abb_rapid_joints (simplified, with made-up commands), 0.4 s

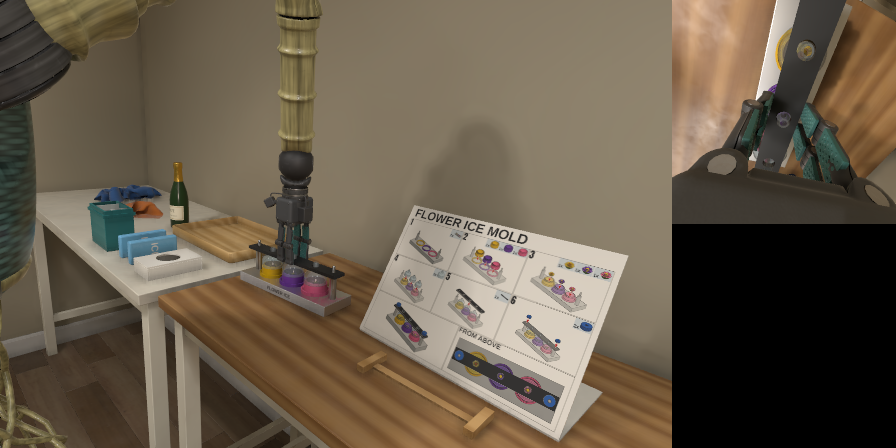R joints 125 8 8 108 -33 -20 -48, 698 -203 105, 1 1 -100, 98 -22 1, 38. Torso joints 824. Base. Camera -173 -769 451, 86 44 -25, 47 -88 6
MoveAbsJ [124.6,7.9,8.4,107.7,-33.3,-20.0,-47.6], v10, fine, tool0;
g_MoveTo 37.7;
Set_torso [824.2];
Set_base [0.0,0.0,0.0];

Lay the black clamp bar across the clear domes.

MoveAbsJ [124.6,8.0,8.4,107.6,-33.3,-20.0,-47.7], v10, fine, tool0;
g_MoveTo 55.8;
Set_base [0.2,0.0,0.0];
